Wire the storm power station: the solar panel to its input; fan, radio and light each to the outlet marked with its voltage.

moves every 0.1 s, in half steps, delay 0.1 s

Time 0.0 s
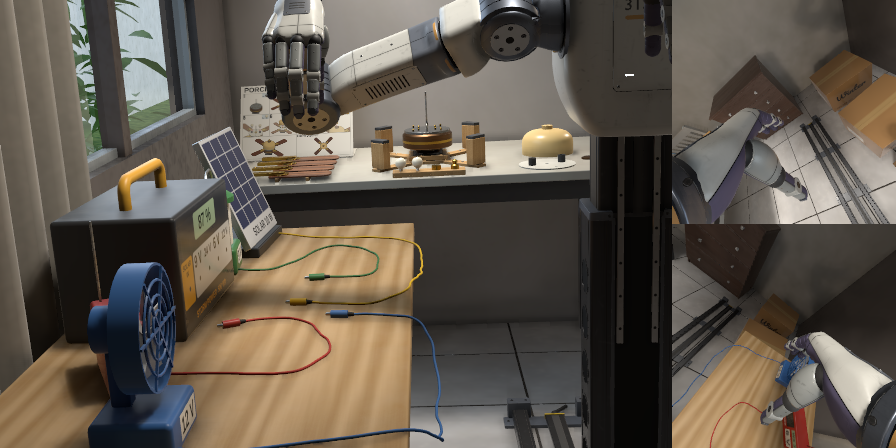C513 R492530552500600500491500400096t515488623i521606624m504606625r487607622l472604602e488538636 L579515476500600500509500600096t515512623i521394624m504394625r487393622l472396602e654504521

hold
Rm500498500
Ri498500500m500481499r500489501l500498501
Ri496500500m500456485r500458494l502476507
Ri495500500m502445462r502437467l506446496
Rm502459456r503449447l507439468
Ri498500500m502482469r502476456l505461455
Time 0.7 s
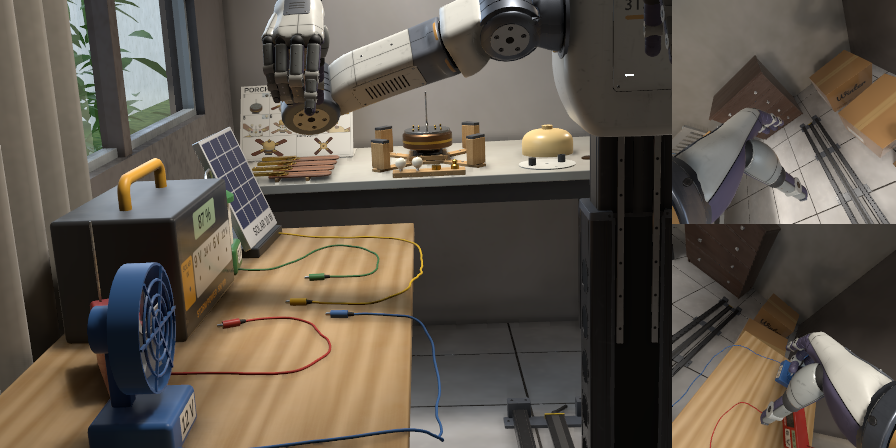C513 R492530552500600500491500400073t515488623i516605624m505548591r489543591l477550598e488538636 L579515476500600500509500600096t515512623i521394624m504394625r487393622l472396602e654504521

Rr501496479l501489465
Rm500499494l500501483
Rm500500495r500500498
Rr500501496l501500497 B502500498
B507500493
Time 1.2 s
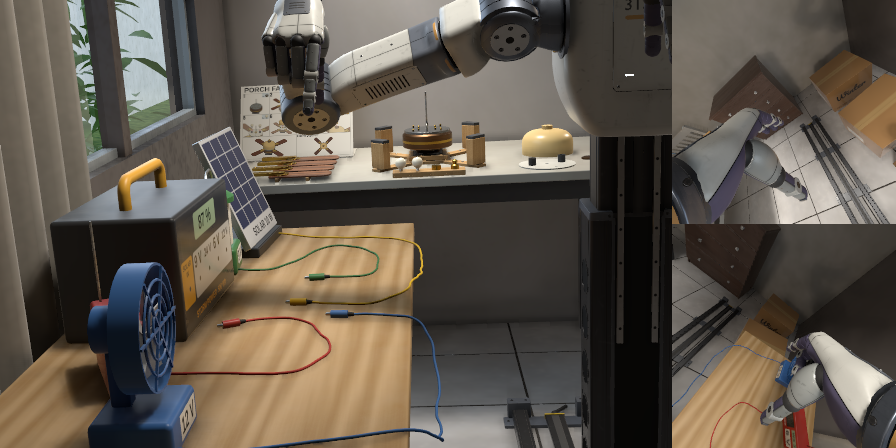C513 R492530552500600500491500400072t515488623i516605624m506544575r490539568l479539560e488538636 L579515476500600500509500600096t515512623i521394624m504394625r487393622l472396602e653504521

Rr500500498 B514500485
Rr500500499 B522500477
B530501470
B536502463
B542503456
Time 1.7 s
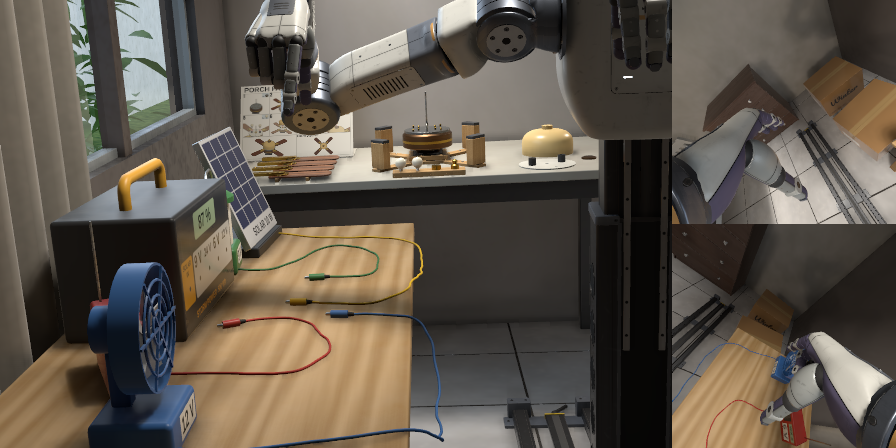C513 R485530552500600500482500402072t515488623i516605624m506544574r490540566l479539560e489538636 L564515468500600500518500598096t515512623i521394624m504394625r487393622l472396602e643504506

B548505450
B554507445
B558510441
B562514437
B564517434
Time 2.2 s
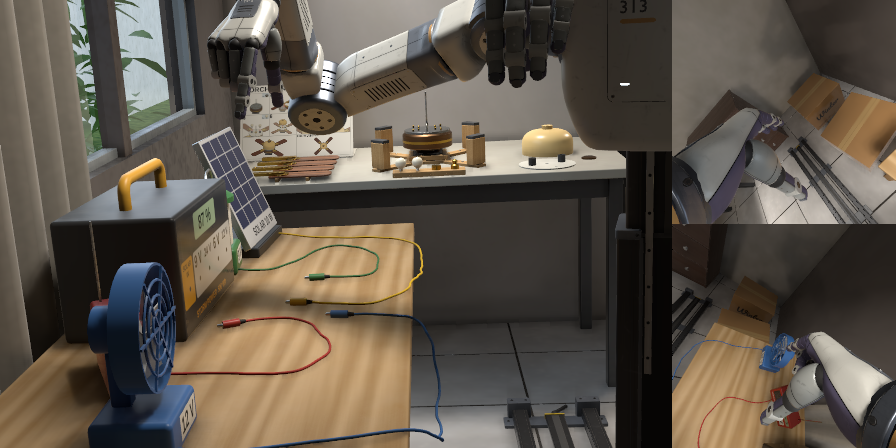C513 R473530552500600500461500408072t515488623i516605624m506544574r490540566l479539560e494538633 L533516454500600500539500592096t515512623i521394624m504394625r487393622l472396602e617504474

B566520431
B566525429
B564529429
B563532427
B560534428
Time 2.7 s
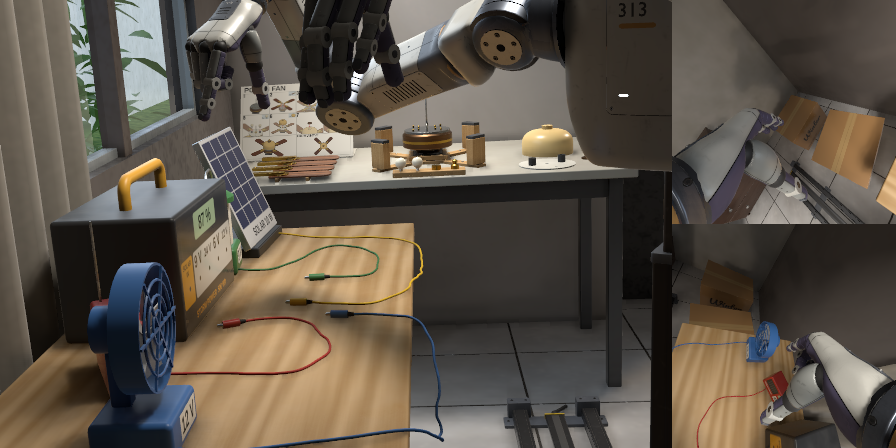C513 R467530554500600500438500421072t515488623i516605624m506544574r490540566l479539560e509538627 L498515443500600500562500579096t515512623i521394624m504394625r487393622l472396602e585504440

B556536431
B551537433
B545537436
B540536440
B535534445
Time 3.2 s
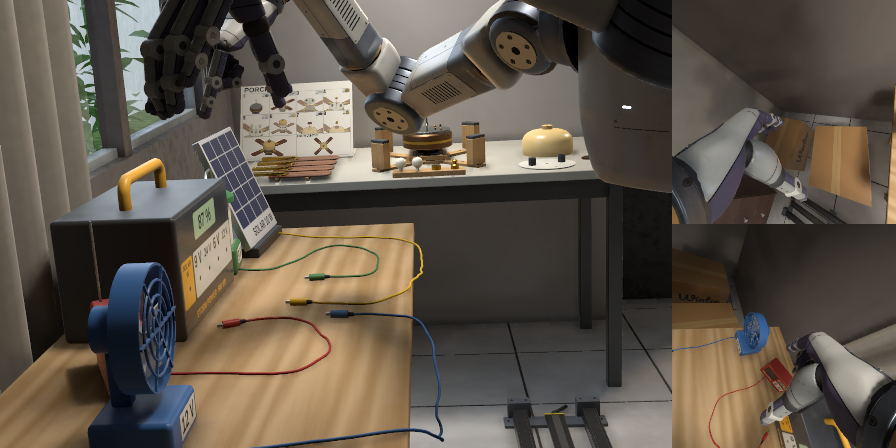C513 R471530557500600500421500439072t515488623i516605624m506544574r490540566l479539560e530538617 L474516442500600500579500561096t515512623i521394624m504394625r487393622l472396602e558504418

B529532450
B524529455
B519524462
B515520468
B511515476
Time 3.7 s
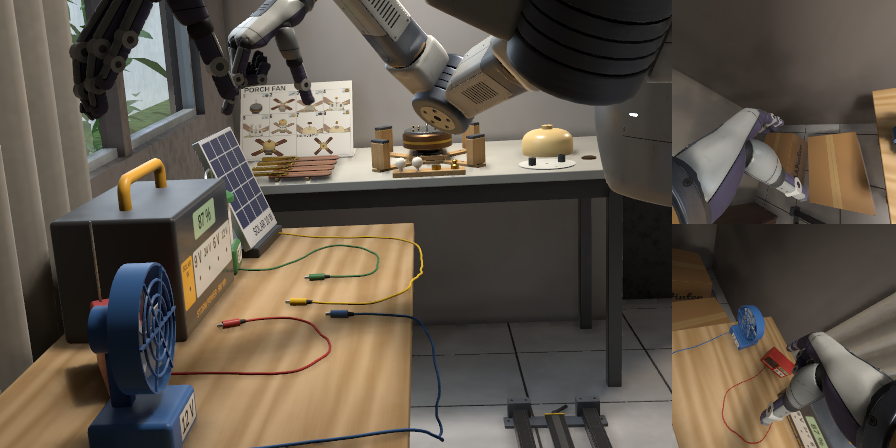C513 R478530560500600500412500452072t515488623i516605624m506544574r490540566l479539560e546538610 L463516446500600500588500548096t515512623i521394624m504394625r487393622l472396602e542504409

B507511483
B504506491
hold
hold
hold
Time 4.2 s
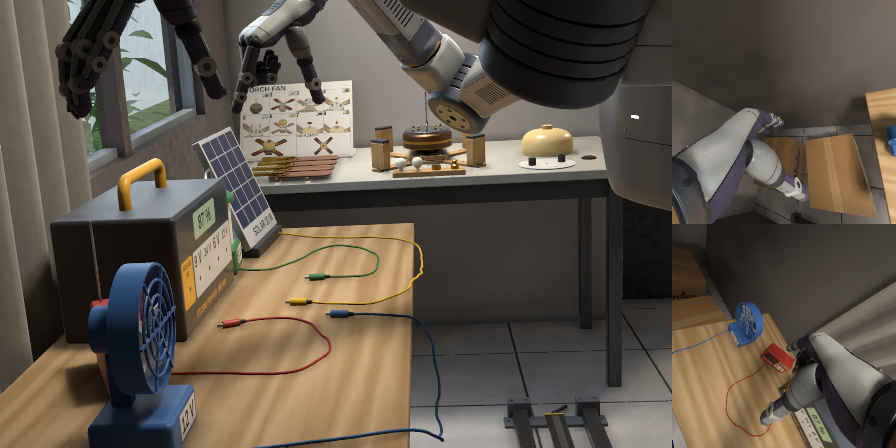C513 R480530561500600500411500455072t515488623i516605624m506544574r490540566l479539560e549538609 L461516447500600500589500545096t515512623i521394624m504394625r487393622l472396602e539504408

hold
hold
hold
R500510507498506501500t500510501i500490501
R501522517496512501500t500512501i500489501
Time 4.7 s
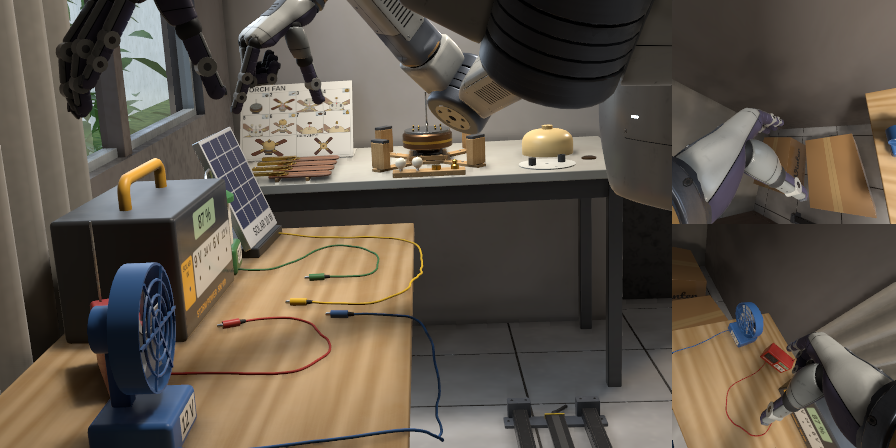C513 R480531562500600500410500456068t515490624i515603625m506544574r490540566l479539560e550538609 L461516447500600500589500545096t515512623i521394624m504394625r487393622l472396602e539504408

R502540529492524503500t500513501i500487500
R502554539491532504500t500510497i499487490
R503564543491536504500t500511490i500486484
R502566546488538504500t501513483i501489484
R502568546488538504500i502490491
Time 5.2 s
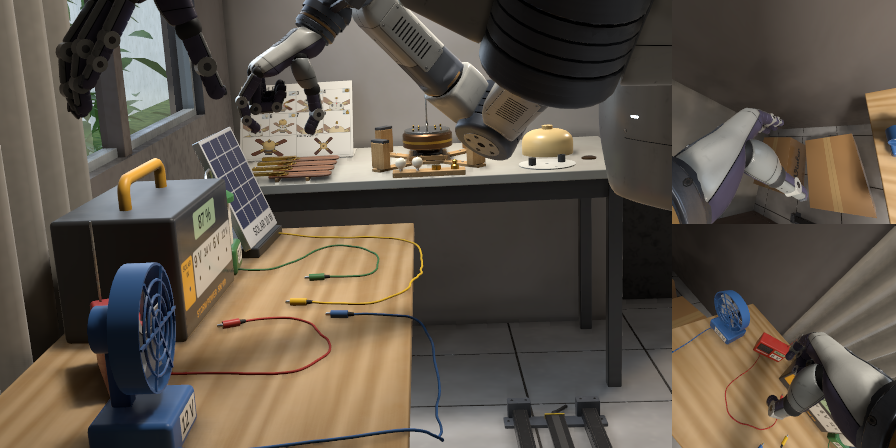C513 R480544571496600492402494481035t516511615i516579610m506544574r490540566l479539560e562551605 L461515447500600500589500545096t515512623i521394624m504394625r487393622l472396602e539504408

R502568546489540506500t501511491i502489497
R502566546489540506500t500511497i500495500e561544471
R502566546489540506500t501510499i500495500
R502566546489538506500t500502499i500497500
R502568546489538506500
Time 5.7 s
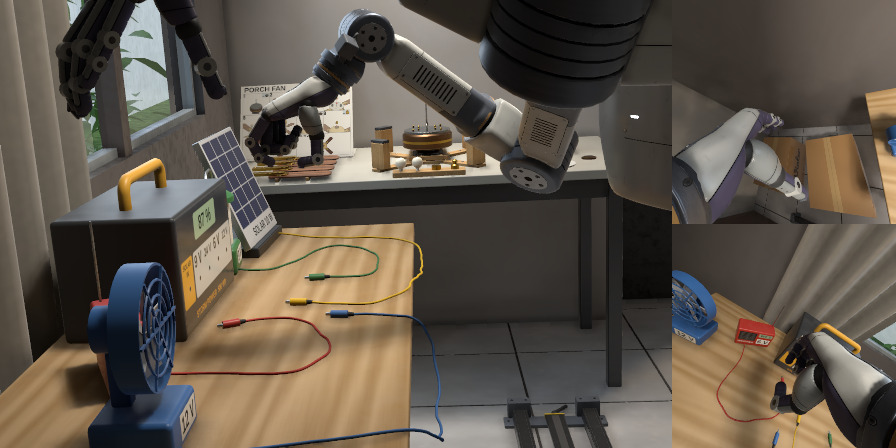C513 R480561582488598485402490516016t517525607i517569608m506544574r490540566l479539560e577563598 L461515447500600500589500545096t515512623i521394624m504394625r487393622l472396602e539504408

R502568546489540506500t500499500
R502568546490540503500t500503500
R502568546490540503500t500504499i501495498m500500499l500500499
R501566544489538506500t500502500i500499500m501500500l500500499
R498568544489538506500t501505499i501495499m500500499r500501499
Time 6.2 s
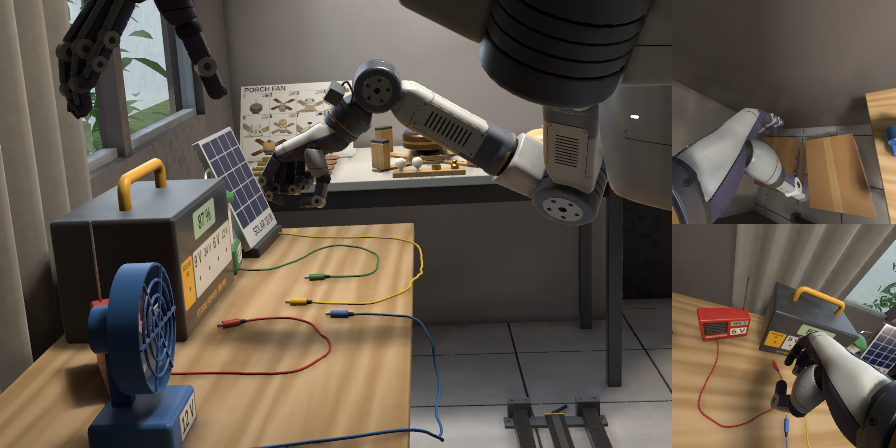C513 R480577593478596481413490549012t517527606i518565607m506544573r490540566l479539559e585573587 L461515447500600500589500545096t515512623i521394624m504394625r487393622l472396602e539504408

R496568544489538506500t500500501i499502501m500500501r500501500l500500501
R492568542489540506500
R488568540489540506500r500500501
R478568537490540503500t500499500
R471566535490540503500
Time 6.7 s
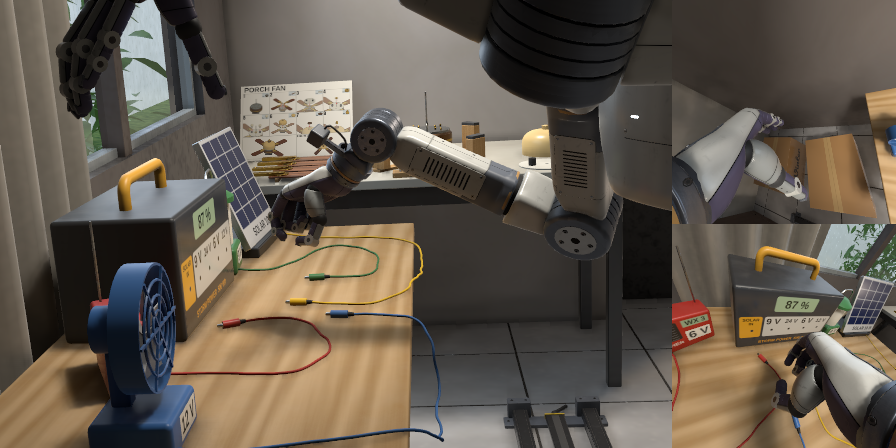C513 R477594603468593481435493575013t517527607i517567608m506543574r490540566l479539560e584582575 L461515447500600500589500545096t515512623i521394624m504394625r487393622l472396602e539504408

R459562529489540506500
R452556519489538506500
R447546513491536504500
R449538509492532503500
R454532505494522502500
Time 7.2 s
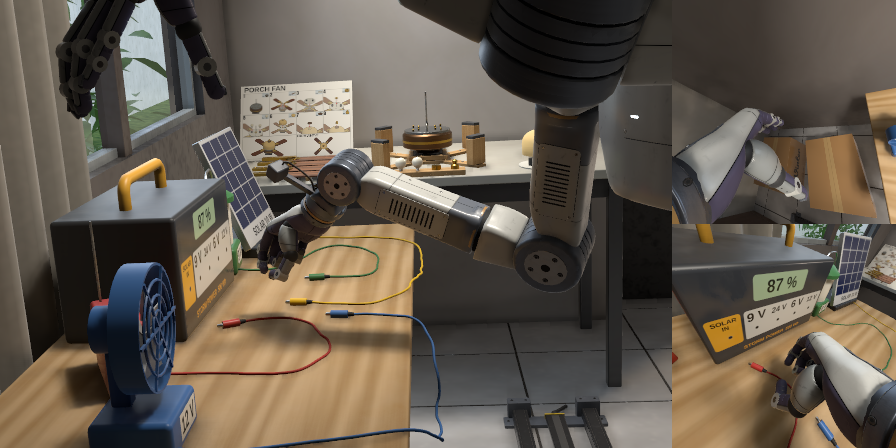C513 R465607608459590484462499592013t517527606i517567608m506543574r490540566l479539560e569589564 L461516447500600500589500545096t515512623i521394624m504394625r487393622l472396602e539504408

R459528506497512502500e460502493
R471520505
R482512503
R491504502
hold
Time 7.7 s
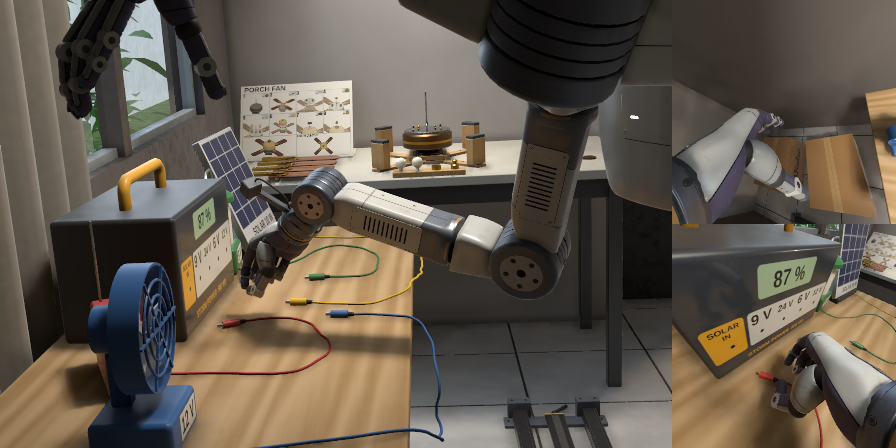C513 R458612609457589485466500594013t517527606i517567608m506543574r490540566l479539560e563589563 L461515447500600500589500545096t515512623i521394624m504394625r487393622l472396602e539504408

hold
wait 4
R502502499
hold
hold
hold
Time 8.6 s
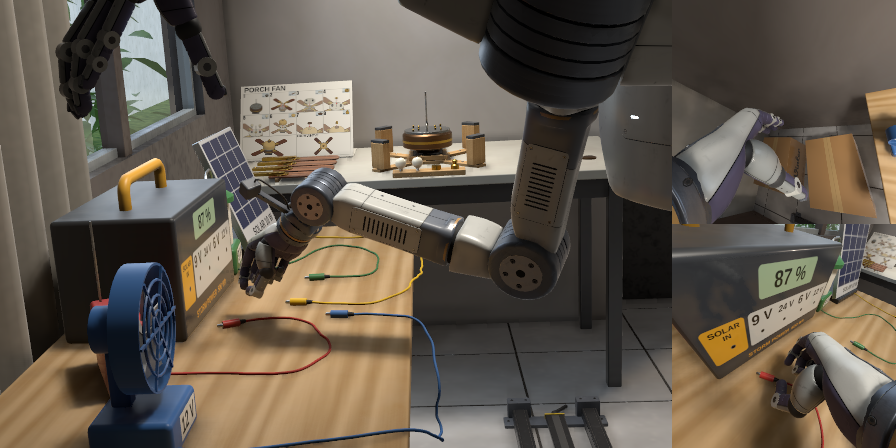C513 R458612609457589485466500594013t517527606i517567608m506543574r490540566l479539560e563590563 L461515447500600500589500545096t515512623i521394624m504394625r487393622l472396602e539504408

R493510500
R485522497
R474538495500498497500
R469546496500496497500
R475546497
R485542497
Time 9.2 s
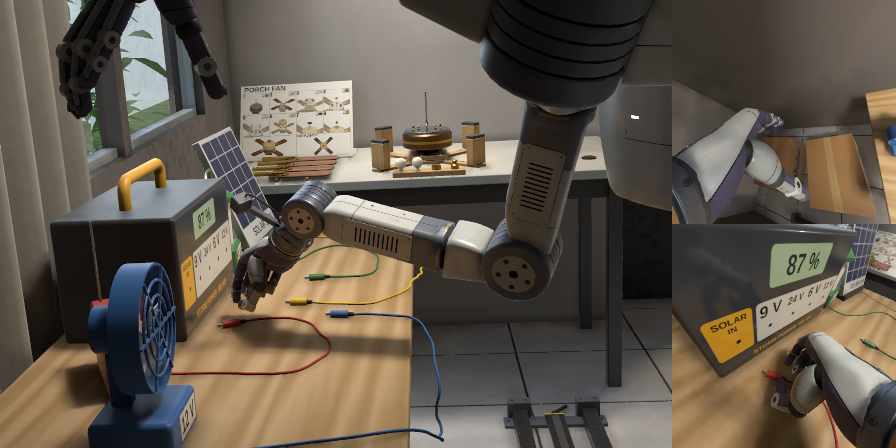C513 R453620608458589484465500594013t517527606i517567608m506543574r490540566l479539560e559589562 L461516447500600500589500545096t515512623i521394624m504394625r487393622l472396602e539504408

R496528498 L500500500
R499516498
R500506500
hold
hold
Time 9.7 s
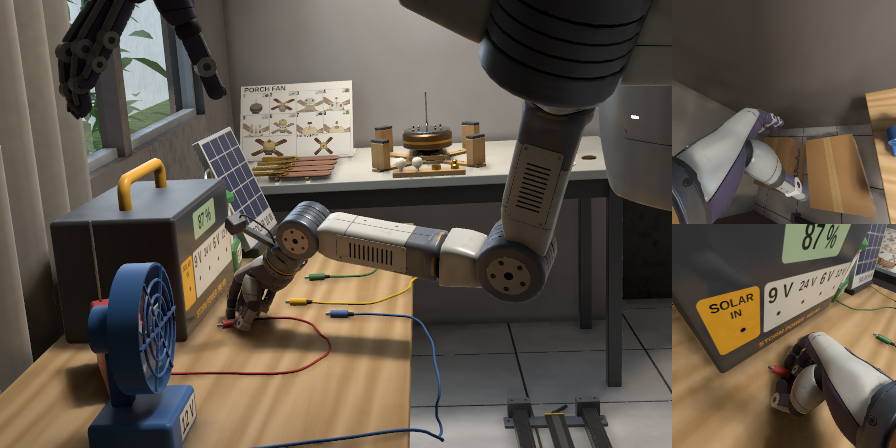C513 R452625608458589484465500594013t517527606i517567608m506543574r490540566l479539560e558590561 L461516447500600500589500545096t515512623i521394624m504394625r487393622l472396602e539504408

hold
hold
R500502500
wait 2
Rt501505500i501495500
hold
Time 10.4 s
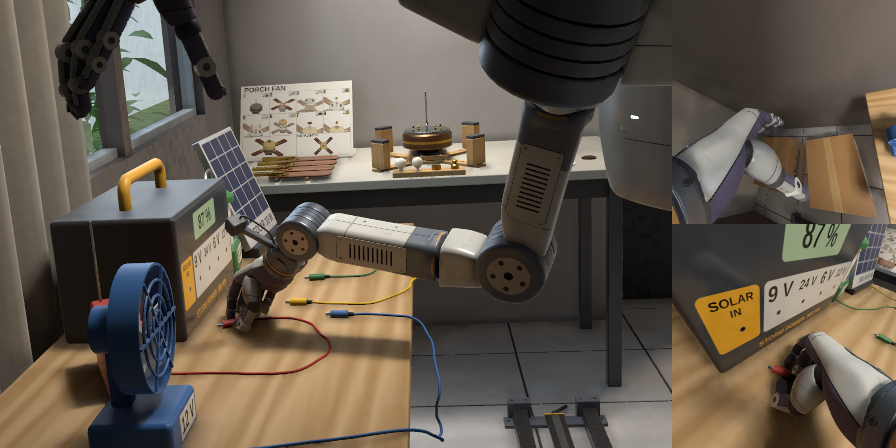C513 R452625608458589484465500594012t517528606i517566608m506543574r490540566l479539560e558590561 L461516447500600500589500545096t515512623i521394624m504394625r487393622l472396602e539504408

hold
Rt500502500i500495500
Ri500495500
Rt499502500i500495500
Rt500503500i501495500
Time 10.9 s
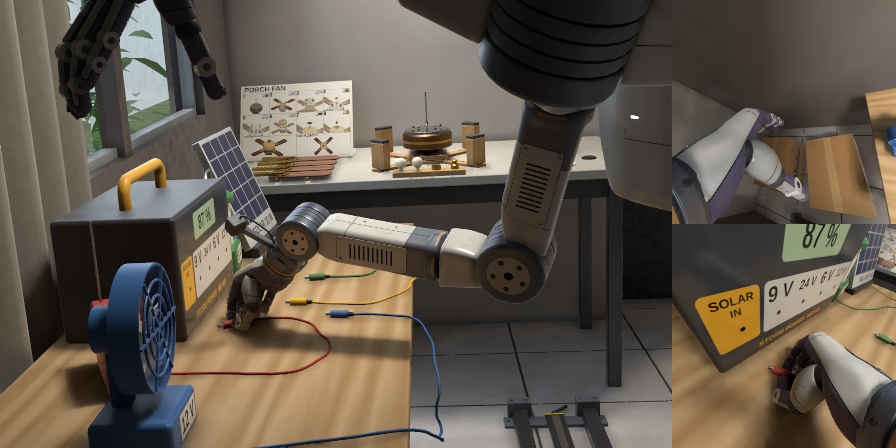C513 R452625608458589484465500594003t518533607i518558608m506543574r490540566l479539560e558590561 L461516447500600500589500545096t515512623i521394624m504394625r487393622l472396602e539504408

Rt500504500i501495500
Rt500500499i500499499r500500499l500500499
Rt500502497i500497497m500500498r500500498l500500498
Rt501504496i501496496m500500497r500500497l501500497
Rt501505498i501496498m500500497r500500497
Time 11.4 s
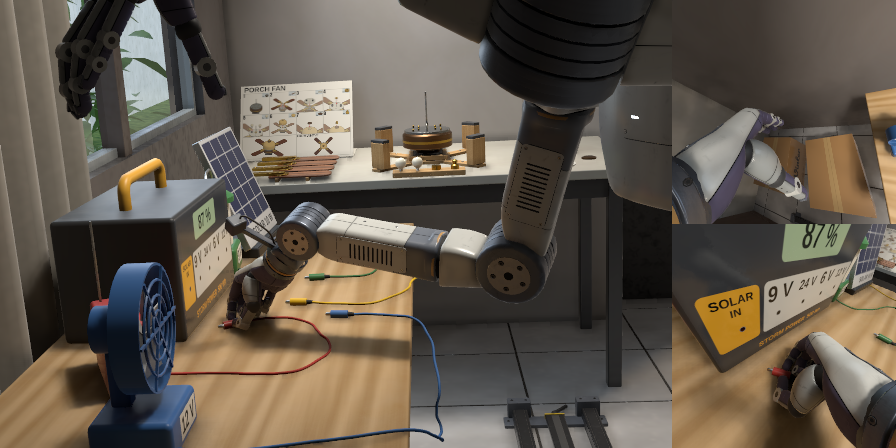C513 R452625608458589484465500594001t518534606i519557607m506544573r490540565l479539558e558590561 L461516447500600500589500545096t515512623i521394624m504394625r487393622l472396602e539504408

Ri501494498m500500497r500500497l501501497
R500502500t500503499i501496498m500500497r500500497
Rt500501500i500497499m500500497r500500497l500500498
Rm500500497r500501498l500501498
hold
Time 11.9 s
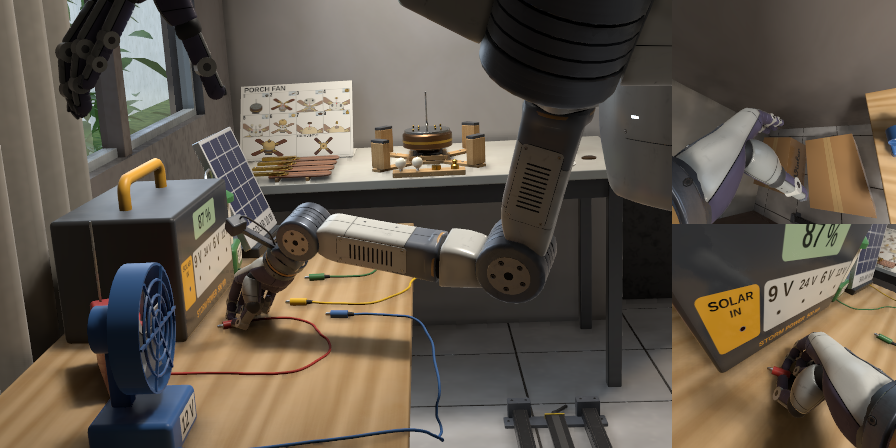C513 R452625608458589484465500594001t518534606i518557608m506544568r490541560l479540554e558590561 L461516447500600500589500545096t515512623i521394624m504394625r487393622l472396602e539504408

hold
hold
Rt500502499
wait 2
R500490500t500504498i501495497
R502478499t500508496i502492495m500501499r499501499l500500499 L498500501
R503458500t500510495i502490494m500501498r499501498
R507444502500504500500i502489494m500500497r500501497l500501498
R514430515500516500500t500507497i501492496m500500497
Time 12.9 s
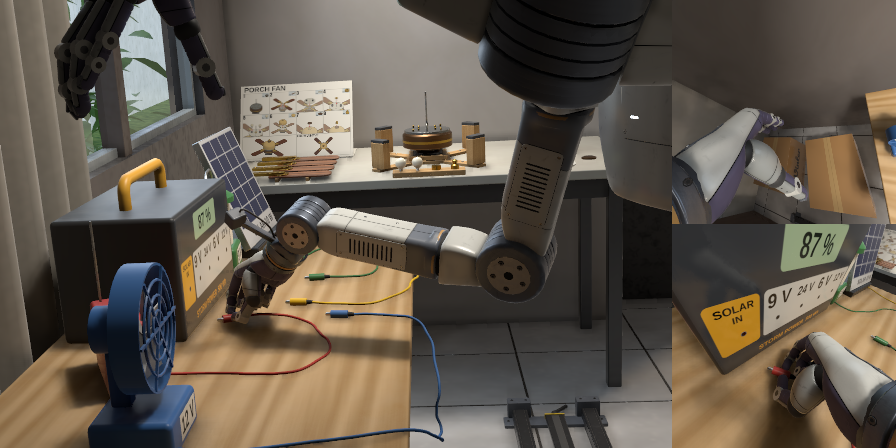C513 R452620608458589484465500594001t518534606i519557608m506545566r490542559l478541553e558590561 L461516447500600500589500545096t515512623i521394624m504394625r487393622l472396602e539504408

R520428530500528497500r500501498l500501498
R522448559500534497500t501508496i502492495m500501499
R520474583501538494500t501510495i502490494
R518492599501538494500t501508496i502491495e463480528
R517498601499538496500e463478531
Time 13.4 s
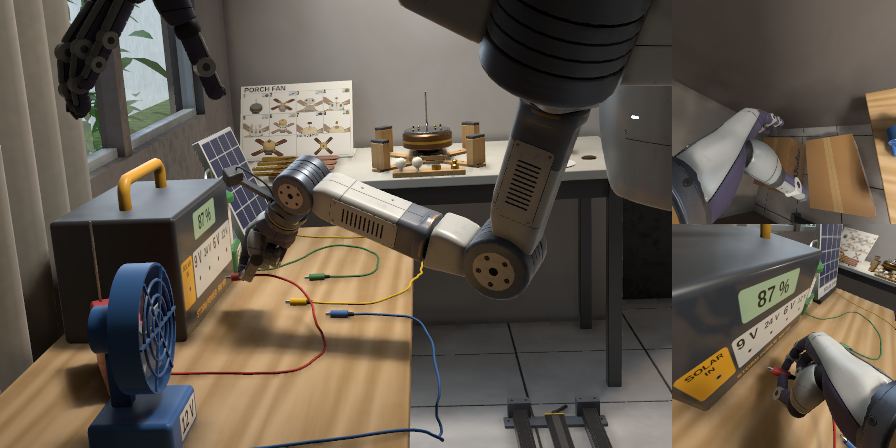C513 R457608621458591495490501599001t518534606i518556608m506545563r490543556l478542551e551587563 L461516447500600500589500545096t515512623i521394624m504394625r487393622l472396602e539504408

R514500595500536497500t500507497i501492496e462476529
R510500583500530497500t500509496i501491495
R501502564503520498500t501510495i502490494
R493502550502510499500t501512494i503488492
R488504527t501513493i503487491
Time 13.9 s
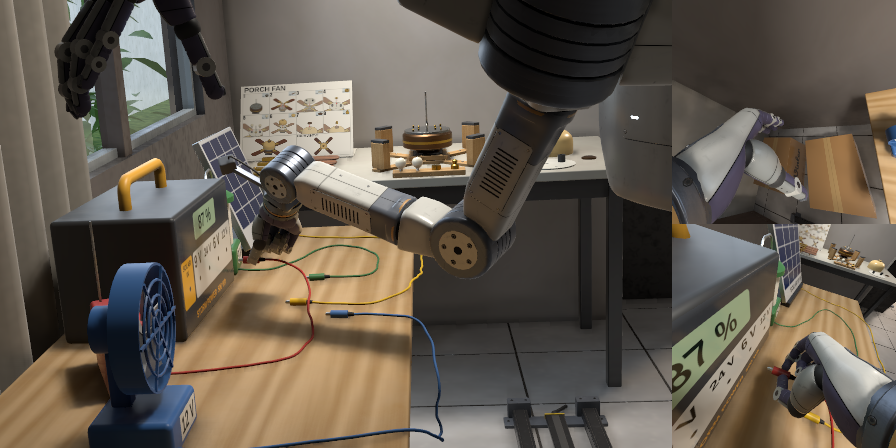C513 R459608642460591505514500599001t518534606i519556608m506545563r490543556l478542551e543581570 L461516447500600500589500545096t515512623i521394624m504394625r487393622l472396602e539504408

R487502513t501509496i502491494m500500499r500501499
R491502502t500507497i502492496
hold
Ri500492495
hold
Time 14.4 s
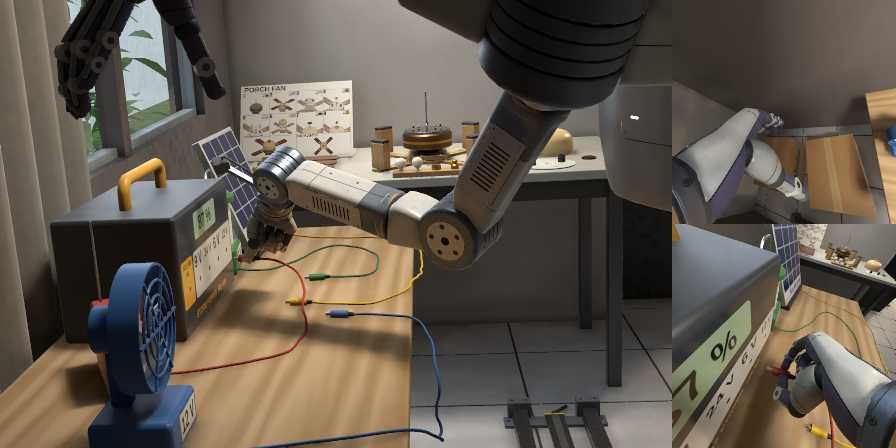C513 R457608645460591506515500599002t518534607i520556609m506545562r490544556l478542551e541580571 L461516447500600500589500545096t515512623i521394624m504394625r487393622l472396602e539504408

hold
R488500501500502497500
R478500504
R472498506500502497500
R476498505
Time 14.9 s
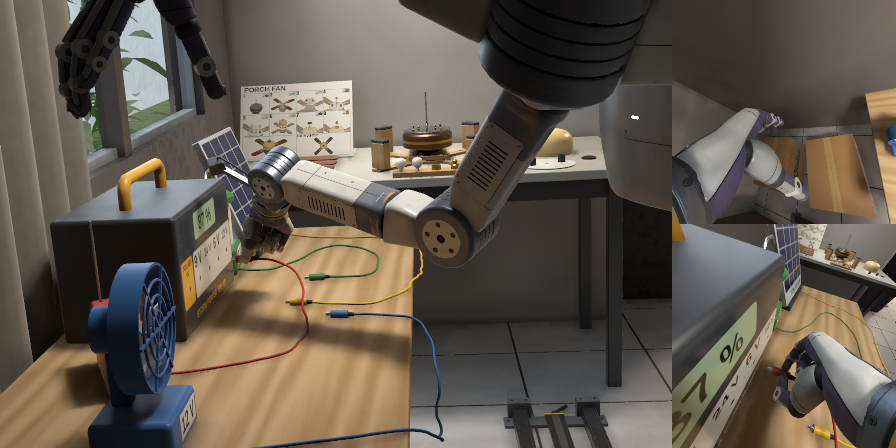C513 R454608645461592506516500599002t518534607i518556608m506545562r490544556l478542551e537578571 L461516447500600500589500545096t515512623i521394624m504394625r487393622l472396602e539504408

R482498503
R490498503
R491500502
R488500501
R487500500
